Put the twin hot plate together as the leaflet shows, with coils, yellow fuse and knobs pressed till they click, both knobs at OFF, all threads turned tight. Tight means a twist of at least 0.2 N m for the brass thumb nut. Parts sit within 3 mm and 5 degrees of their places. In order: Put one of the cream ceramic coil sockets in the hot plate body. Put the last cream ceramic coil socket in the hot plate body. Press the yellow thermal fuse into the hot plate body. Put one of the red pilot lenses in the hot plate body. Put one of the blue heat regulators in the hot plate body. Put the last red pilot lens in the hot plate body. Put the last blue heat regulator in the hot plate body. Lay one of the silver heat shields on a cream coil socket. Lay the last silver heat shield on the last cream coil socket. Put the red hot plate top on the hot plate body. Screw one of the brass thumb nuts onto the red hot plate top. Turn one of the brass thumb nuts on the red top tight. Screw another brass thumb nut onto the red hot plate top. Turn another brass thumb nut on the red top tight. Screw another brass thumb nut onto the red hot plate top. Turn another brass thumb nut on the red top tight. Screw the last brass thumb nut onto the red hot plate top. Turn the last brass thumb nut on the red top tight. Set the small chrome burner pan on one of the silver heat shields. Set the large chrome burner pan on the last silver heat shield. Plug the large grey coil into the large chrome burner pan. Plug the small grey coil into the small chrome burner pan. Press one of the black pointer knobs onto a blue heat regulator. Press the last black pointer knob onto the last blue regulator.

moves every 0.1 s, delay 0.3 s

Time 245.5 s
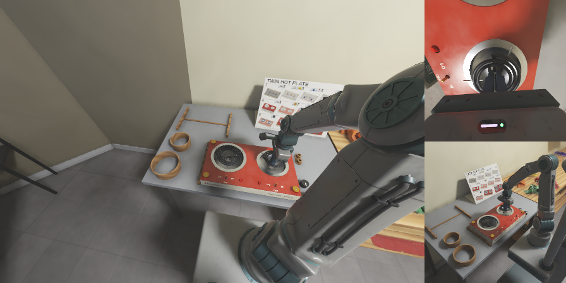C548 R571641344501600501516499599005e559522282

hold
hold
R500503500
R500506500
R500508500
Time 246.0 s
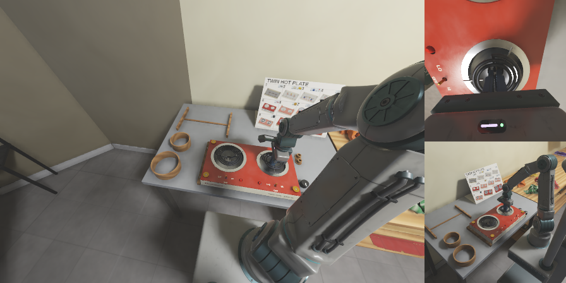C548 R571643344501600500517499599005e560523283

R500507500
R499507499
R499511500
R499514499
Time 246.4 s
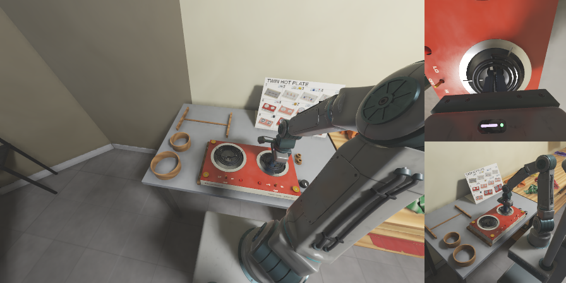C548 R571645344501600501516499599005e561524285

R499516499
R499515499
R499514499
hold
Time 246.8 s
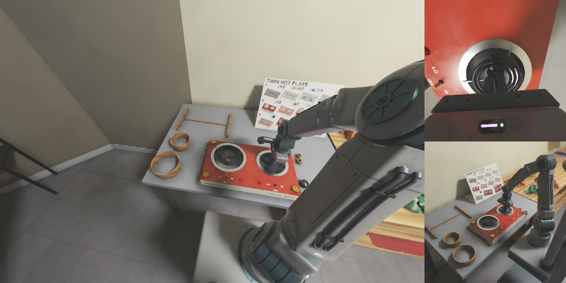C548 R572646344502600501516499599006e562524286

hold
R499509499
R499505499
R499502499
R499499499
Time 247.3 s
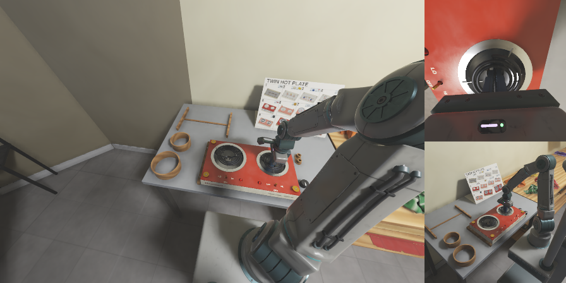C548 R571647344502600501516499599005e562524286

R499498499
hold
hold
R500499500500500500500
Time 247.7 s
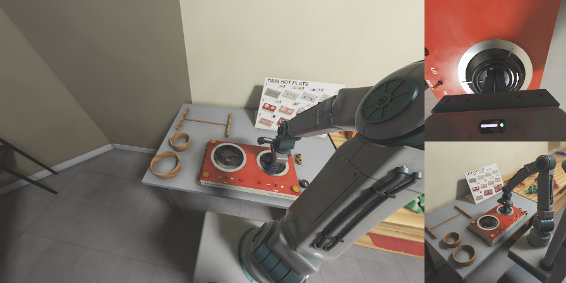C548 R571646344502600501517499599005e561524285

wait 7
R500500500500500500510
R500500500500500500507
hold
hold
